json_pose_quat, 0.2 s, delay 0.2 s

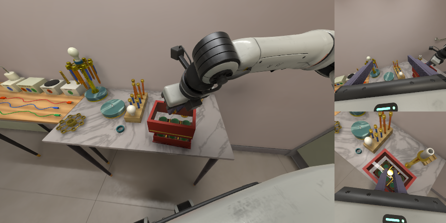R 427 -138 175, 47 7 -88, 14 -99 -1, 22. L 390 246 480, 81 -53 -25, -56 -83 -1, 128. Base. Head -17 46. Camera 147 -25 476, 67 -21 -72, -30 -96 0
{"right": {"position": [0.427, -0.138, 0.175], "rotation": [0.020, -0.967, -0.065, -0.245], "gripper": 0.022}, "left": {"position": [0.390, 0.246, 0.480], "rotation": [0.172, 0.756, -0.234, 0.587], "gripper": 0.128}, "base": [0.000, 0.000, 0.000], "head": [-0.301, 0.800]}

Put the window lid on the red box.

{"right": {"position": [0.426, -0.142, 0.167], "rotation": [0.016, -0.968, -0.064, -0.243], "gripper": 0.000}, "left": {"position": [0.391, 0.246, 0.480]}}
